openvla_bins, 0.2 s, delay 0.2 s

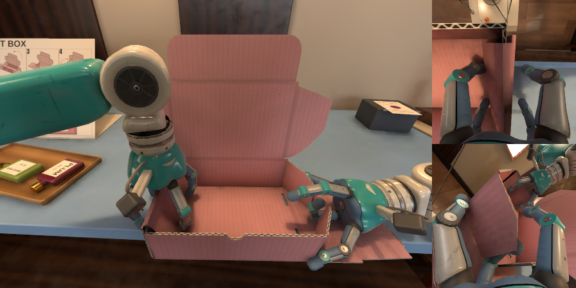R 132 114 314, -97 19 15, -2 -68 73, 126, tips 0 -76 119, 48 0 123, 0 95 110, 18 0 78. L -86 108 325, 1 85 53, -73 37 -58, 80, tips 0 46 123, 47 0 123, 0 -47 123, -47 0 123. Base. Head 2 31. Camera 1127, 0 -85 -52

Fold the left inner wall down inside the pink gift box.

128 128 128 128 128 128 255 128 128 128 128 128 128 128 126 130 127 128 128 128 128 128 128 128 128 161 128 128 128 128 128 128 128 128 128 128 128 128 128 128 128 128 128
